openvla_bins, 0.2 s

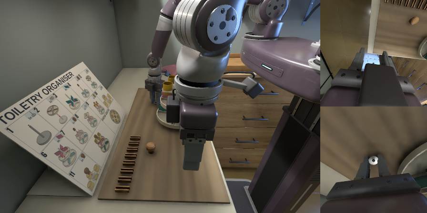R -23 -27 850, 2 85 52, 84 26 -47, 26. L 59 87 312, 2 85 53, 9 -53 85, 51. Base. Camera 449, -2 -85 -52

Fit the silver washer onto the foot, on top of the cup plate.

128 119 122 128 128 128 43 128 128 128 128 128 128 139 128 128 128
